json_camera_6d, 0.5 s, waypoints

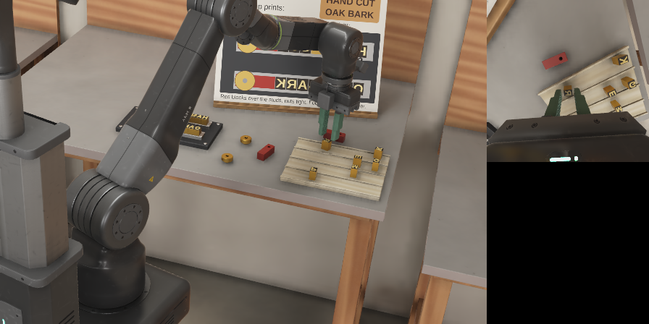R 199 -70 1885, -7 85 52, 76 38 -52, 24. Camera 1800, 7 -85 -52
{"arm": {"position": [0.199, -0.070, 1.885], "rotation": [0.642, -0.359, 0.677, 0.763, 0.381, -0.522], "gripper": 0.024}}

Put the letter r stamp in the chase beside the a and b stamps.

{"arm": {"position": [0.197, -0.063, 1.889], "rotation": [0.643, -0.359, 0.677, 0.763, 0.381, -0.522], "gripper": 0.024}}
